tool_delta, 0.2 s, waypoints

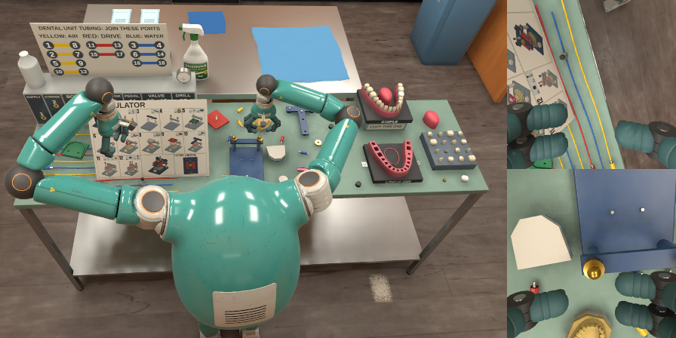R 104 1254 1100, 0 100 0, -100 0 0, 31, tips 0 -25 130, 12 24 131, -12 24 131. L -361 1077 858, 0 100 0, -25 0 -97, 32, tips 0 25 129, 12 -24 130, -12 -24 130. Base. Camera 1387, 5 81 59, 100 -6 0

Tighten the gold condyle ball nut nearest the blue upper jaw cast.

R500500500500500500528t500480515i500521515m500521515 L500500500500500500501t500501500i500500500m500499500 B500500500
